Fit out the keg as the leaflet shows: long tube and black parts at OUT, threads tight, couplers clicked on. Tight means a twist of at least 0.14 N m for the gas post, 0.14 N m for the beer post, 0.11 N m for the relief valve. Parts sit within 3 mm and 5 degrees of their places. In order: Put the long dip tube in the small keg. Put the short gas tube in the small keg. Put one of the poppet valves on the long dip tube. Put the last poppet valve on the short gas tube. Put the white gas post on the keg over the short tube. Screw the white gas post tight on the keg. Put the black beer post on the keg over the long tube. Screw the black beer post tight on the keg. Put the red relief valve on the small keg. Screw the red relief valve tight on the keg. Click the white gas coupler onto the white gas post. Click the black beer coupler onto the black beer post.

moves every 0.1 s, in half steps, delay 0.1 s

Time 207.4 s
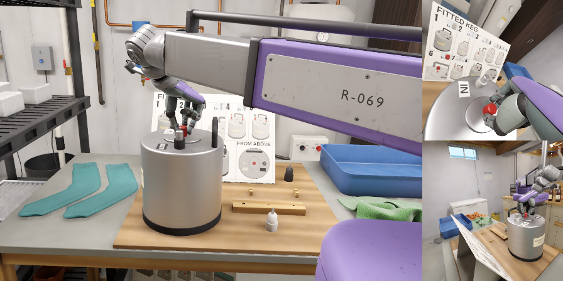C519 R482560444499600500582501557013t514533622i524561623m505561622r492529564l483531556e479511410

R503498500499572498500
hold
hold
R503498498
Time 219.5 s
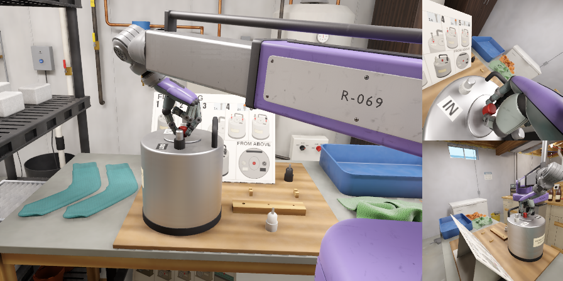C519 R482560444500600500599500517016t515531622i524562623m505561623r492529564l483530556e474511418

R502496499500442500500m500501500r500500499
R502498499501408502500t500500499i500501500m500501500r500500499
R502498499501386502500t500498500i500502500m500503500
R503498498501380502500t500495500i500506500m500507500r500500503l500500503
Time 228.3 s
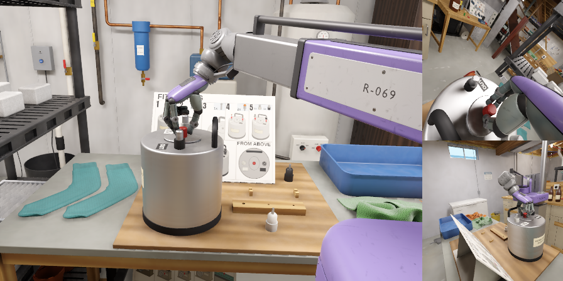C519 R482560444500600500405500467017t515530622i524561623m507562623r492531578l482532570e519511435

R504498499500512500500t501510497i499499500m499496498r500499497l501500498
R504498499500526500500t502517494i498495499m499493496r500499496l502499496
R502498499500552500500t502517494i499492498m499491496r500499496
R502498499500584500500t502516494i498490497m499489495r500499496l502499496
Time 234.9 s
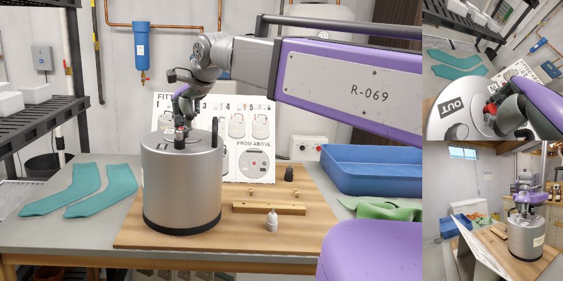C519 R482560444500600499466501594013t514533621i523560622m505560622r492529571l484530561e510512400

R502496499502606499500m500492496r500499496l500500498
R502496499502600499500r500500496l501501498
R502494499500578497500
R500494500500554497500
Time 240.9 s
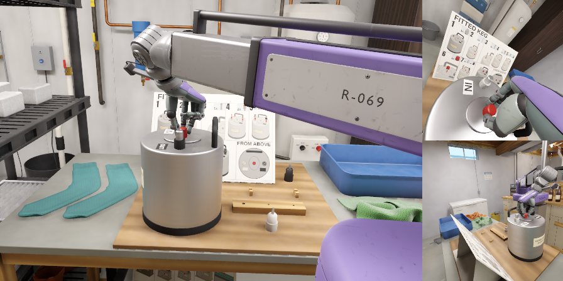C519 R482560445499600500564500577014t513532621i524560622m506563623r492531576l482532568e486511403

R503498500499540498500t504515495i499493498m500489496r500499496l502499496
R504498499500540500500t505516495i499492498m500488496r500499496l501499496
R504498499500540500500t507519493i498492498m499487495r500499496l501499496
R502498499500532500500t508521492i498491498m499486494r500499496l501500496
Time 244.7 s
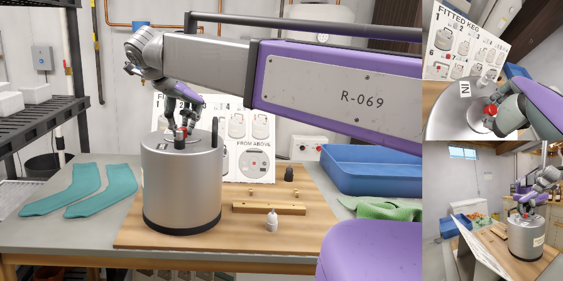C519 R482560445500600499560500580020t516529622i524563622m506565623r493530565l483531556e487511403

R504498499501450502500t499497500r499501506l500500510
R503498498501478502500t499500500m500501500r499501506l500500506
R502498499r499502505l500500505
Rt500501500l500500505
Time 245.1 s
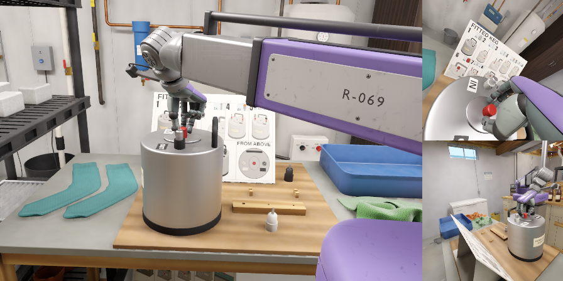C519 R482560445500600500540500592027t515527621i524568622m506569623r492531573l482531564e493511400

Rr500501503
Rt500503500m500497500r500500504l500502505
Rt500504500i499498500m500496500
Rt500504500m500496500r500500501
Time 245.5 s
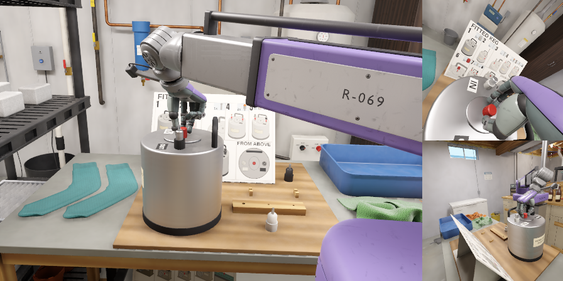C519 R482560445500600500540500592023t515529622i524567622m506566623r491531578l482532570e493511400

R502498499500502500500t500504500m500496500
Rt500498500i500498500m500496500
R503498498500504500500t500498500m500496500
R503498498500512500500m500501500
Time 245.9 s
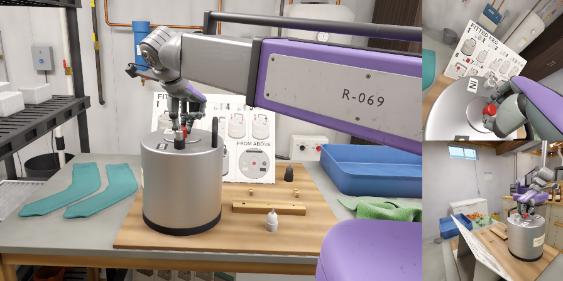C519 R482560445500600500542500591020t515529622i524565622m506562623r491532578l482532570e493511400

R502498499500526500500i500498501m500501500
R500498500500536500500
R500498500500538500500i500496500
R502498499500534500500i500495499
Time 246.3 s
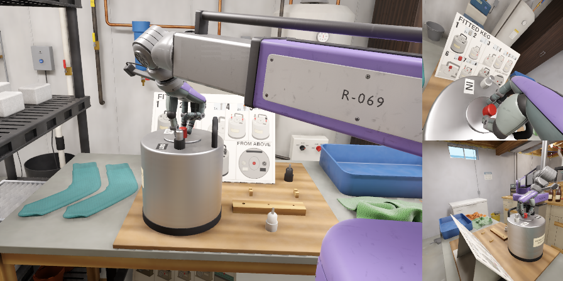C519 R482560445500600500559500580020t515528622i524563623m506564623r491532578l482532570e487511403

R503498500500534500500i500495499
R503498500500534500500t500504499i500498500m500497499
R502498499500534500500t501513496i499495499m500493497r500499496l501500498
R502498499500532500500t502520493i498491498m499490496l501499496
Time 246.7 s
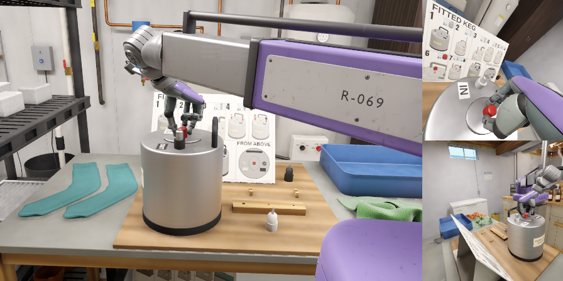C519 R482560445500600500576500565016t515531621i524560622m506563623r491531578l482532570e482511407

R502498499500534500500t502514496i498493498m499492497r500499496l502499496
R503498498500526500500r500499496l502499496
R503498498499514498500t503513496m500492497r500499496l502500496
Rt504515495m500491496r500499496l501499496
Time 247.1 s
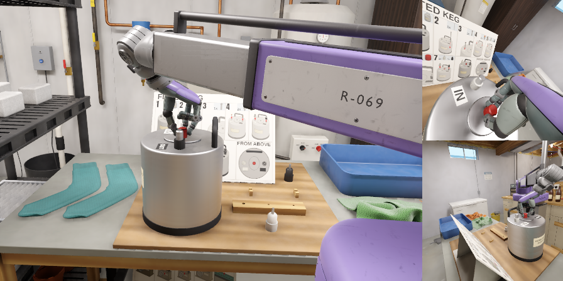C519 R482560445500600500586500551014t513532621i523559622m506562623r492530573l484531564e479511410

Rt505517494i499492498m500490496r500499496l501499496
Rt505519492i499491497m500489495r500499496l500499497
Rt504515495i499493498m500492497l500500498
Rt501505499i499498500m500497499r500500501l500500501
Rt500499500i499501500m499500500r500501502l500500502
Rm499501500
R503494498t500499500i499501500
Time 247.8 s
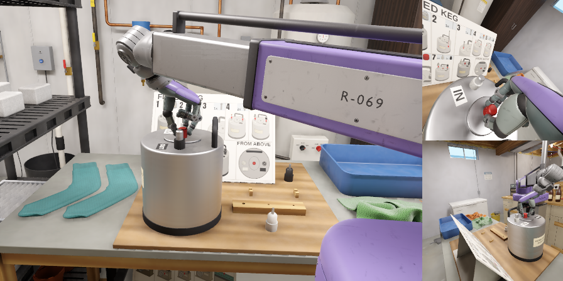C519 R482560445500600500586500550017t513530621i524560622m506563623r492529571l483530561e479511410

R503476498501498502500t500499500m500501500
R504456499501494502500t500497500i500503501m500503500
R512438506500480500500t500493500i500509500m500507500r500500502l500500503
R522432516500468500500t501493500i500513500m501508500r500501503l500501505
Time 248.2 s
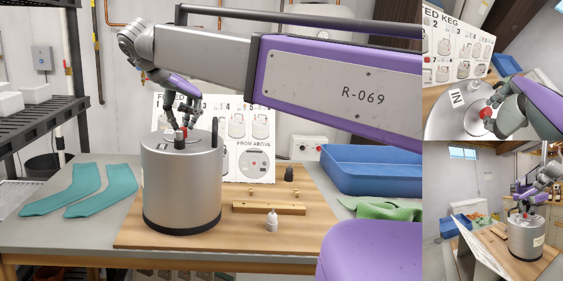C519 R483553445500600500583500555025t513526622i523564623m506567623r492530572l483530562e481505410

R536438526500460500500t501496500i500509500
R546452533500458500500r499501503
R556466536500458500500t501500500i500500499r499501503l500500503
R560480535501458502500l499500503
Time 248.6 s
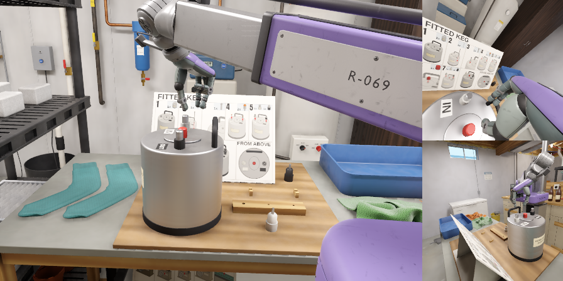C519 R491543451500600499565500576036t514522622i523573623m506572623r491531576l483531566e493497410

R561490530501458502500
R559498527503458500500r500500501l500501502
R558506522503456500500
R556512516500458500500
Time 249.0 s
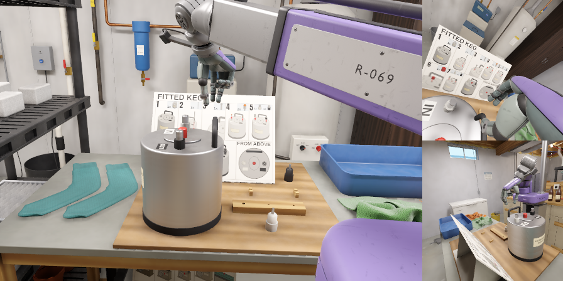C519 R502543457500600500540500592035t515522622i523573623m507572623r491531578l482531569e510497411

R555518512500458500500l500501501
R553520508501458502500
R550522504501458502500l500501502
R546524499501458502500
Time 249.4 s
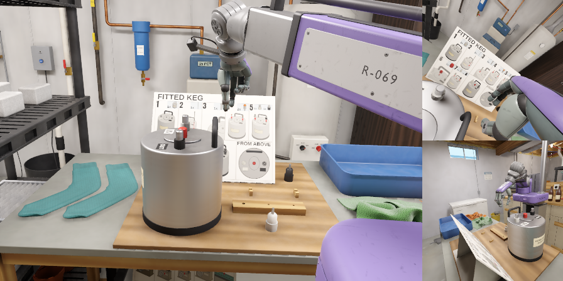C519 R512547459500600499512501599035t515522622i523573623m507572623r491531579l482532570e526501410

R544526495500458500500
R544530493500458500500
R542530489500458500500
R539532486501458502500
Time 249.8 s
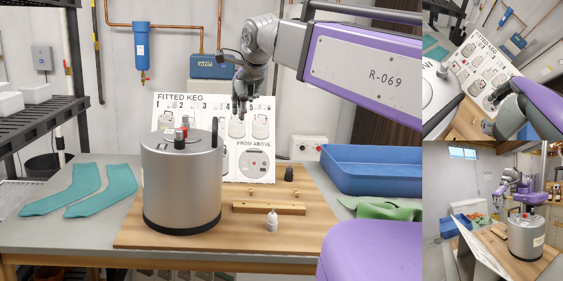C519 R520553458500600499482501598035t515522622i523573623m507572623r491532579l482532570e540506409

R537532483501458502500
R536534481500458500500
R532534479500458500500
R531536478500458500500
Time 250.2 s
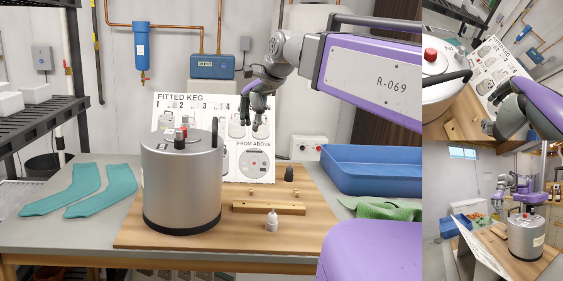C519 R527560455500600500455500589035t515522622i523573623m507572623r491532579l482532570e551512408

R528536474500458500500
R529538472498458501500
R528540470498456501500
R526542468500456500500
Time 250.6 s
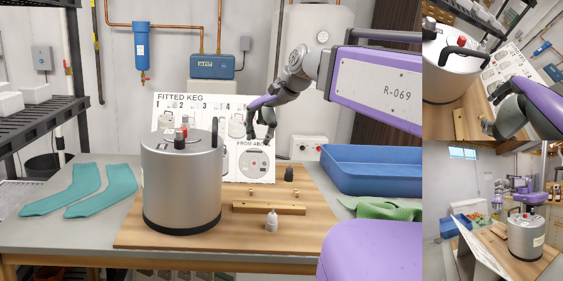C519 R532568450500600500431500572035t515522622i523573623m507572623r491532579l482532570e561518408

R524544465500458500500
R523546461500458500500
R522548459498458501500
R521552458499456498500
